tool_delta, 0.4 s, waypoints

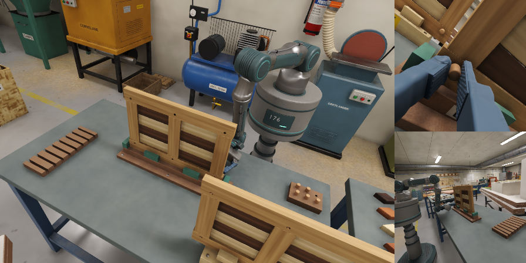R 153 687 622, -46 -3 -89, -82 -37 43, 14. Base. Camera 1535, 7 63 78, 99 -10 0

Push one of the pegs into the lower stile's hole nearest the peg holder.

R500500514500500500486 B500500500
